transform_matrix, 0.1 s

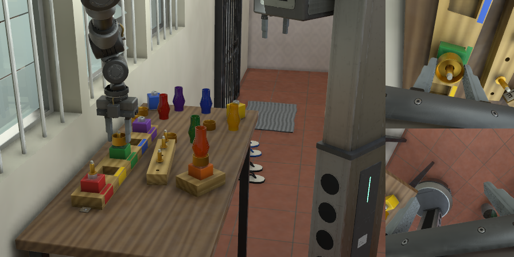R 515 -367 1057, 0 0 -100, 0 -100 0, 110. L 365 477 891, 0 0 -100, -78 -62 0, 43. Base. Camera -908 1288 1511, 70 -61 -37, -65 -76 -1
right matrix: 1.000 0.000 0.000 0.515 0.000 -1.000 0.001 -0.367 0.000 -0.001 -1.000 1.057; gripper: 0.110
left matrix: 0.621 -0.783 0.001 0.365 -0.783 -0.621 0.001 0.477 0.000 -0.001 -1.000 0.891; gripper: 0.043
base: 0.000 0.000 0.000

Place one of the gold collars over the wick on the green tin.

right matrix: 1.000 0.000 -0.001 0.515 0.000 -1.000 0.000 -0.367 -0.001 0.000 -1.000 1.057
left matrix: 0.156 -0.988 0.001 0.366 -0.988 -0.156 0.000 0.477 0.000 -0.001 -1.000 0.889; gripper: 0.035
